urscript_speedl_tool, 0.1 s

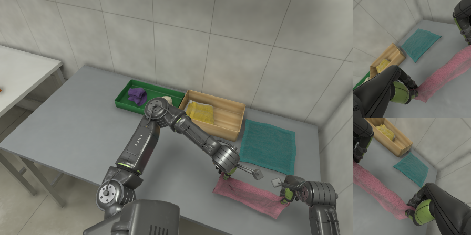R 404 803 351, -6 99 -11, 30 13 95, 1, tips 16 30 124, 21 47 124, 4 45 124, -13 47 121, -28 49 109. L 214 803 436, -6 99 -12, -48 -14 -87, 1, tips 15 -35 125, 21 -51 126, 5 -51 126, -13 -47 122, -28 -49 109. Base. Camera 972, 2 74 67, 100 -3 0

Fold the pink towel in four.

speedl(in_tool([0.008, -0.004, 0.000, 0.00, 0.00, 0.00]), a=5) # right
rq_move(255) # right
set_thumb([0.000, 0.000, 0.000]) # right
set_index([0.000, 0.000, 0.000]) # right
set_middle([0.000, 0.000, 0.000]) # right
set_ring([0.000, 0.000, 0.000]) # right
set_little([0.000, 0.000, 0.000]) # right
speedl(in_tool([-0.009, 0.004, -0.002, -0.04, 0.02, 0.00]), a=5) # left
rq_move(255) # left
set_thumb([0.000, 0.000, 0.000]) # left
set_index([0.000, 0.000, 0.000]) # left
set_middle([0.000, 0.000, 0.000]) # left
set_ring([0.000, 0.000, 0.000]) # left
set_little([0.000, 0.000, 0.000]) # left
set_base([0.000, 0.000, 0.00])
